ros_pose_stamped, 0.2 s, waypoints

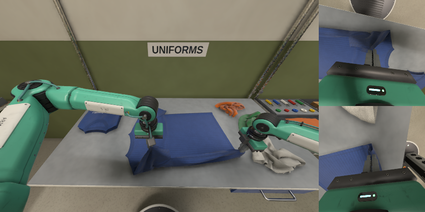R 426 -445 888, -3 0 -100, -100 0 3, 3. L 398 41 984, -9 1 -100, 0 100 1, 2. Base. Head 0 40. Camera 139 -2 1436, 76 0 -64, 0 -100 0
right_pose: {position: {x: 0.4262, y: -0.4454, z: 0.8878}, orientation: {x: 0.708, y: -0.706, z: -0.010, w: 0.011}}
right_gripper: {position: 0.0031}
left_pose: {position: {x: 0.3977, y: 0.0412, z: 0.9838}, orientation: {x: 0.000, y: -0.999, z: -0.005, w: 0.045}}
left_gripper: {position: 0.0020}
base: {forward: 0.0000, left: 0.0000, turn_left: 0.000}
head: {pan: 0.001, tilt: 0.697}

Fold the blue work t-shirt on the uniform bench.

right_pose: {position: {x: 0.4389, y: -0.4453, z: 0.8855}, orientation: {x: 0.708, y: -0.705, z: -0.029, w: 0.030}}
right_gripper: {position: 0.0019}
left_pose: {position: {x: 0.4264, y: 0.0403, z: 0.9751}, orientation: {x: 0.001, y: -0.999, z: -0.005, w: 0.041}}
left_gripper: {position: 0.0000}
base: {forward: -0.0002, left: -0.0003, turn_left: 0.000}
head: {pan: -0.004, tilt: 0.697}
